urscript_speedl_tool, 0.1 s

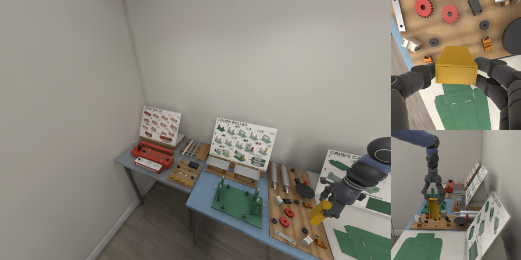R 614 645 306, 0 100 0, 65 0 76, 52, tips 0 -37 176, 15 37 178, -15 37 178. Base. Camera 823, 0 56 83, 100 1 0

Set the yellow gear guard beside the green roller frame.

speedl(in_tool([0.001, -0.004, -0.130, 0.00, 0.00, 0.00]), a=5)
rq_move(193)
set_thumb([0.000, 0.000, 0.000])
set_index([0.000, 0.000, 0.000])
set_middle([0.000, 0.000, 0.000])
set_base([0.000, 0.000, 0.00])
